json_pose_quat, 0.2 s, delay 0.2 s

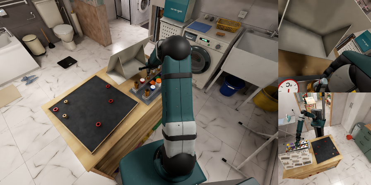R 672 -140 103, 0 0 -100, 97 -25 0, 5, tips 16 33 124, 16 62 125, 7 45 69. Base. Head -18 52. Camera 12 150 778, 59 -19 -79, -31 -95 0
{"arm": {"position": [0.672, -0.140, 0.103], "rotation": [0.001, 0.789, 0.614, 0.001], "gripper": 0.005, "thumb": [0.016, 0.033, 0.124], "index": [0.016, 0.062, 0.125], "middle": [0.007, 0.045, 0.069]}, "base": [0.000, 0.000, 0.000], "head": [-0.317, 0.904]}

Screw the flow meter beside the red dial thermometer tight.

{"arm": {"rotation": [0.001, 0.789, 0.615, 0.001], "gripper": 0.003, "thumb": [0.003, 0.036, 0.124], "index": [0.028, 0.060, 0.125], "middle": [0.007, 0.045, 0.068]}}
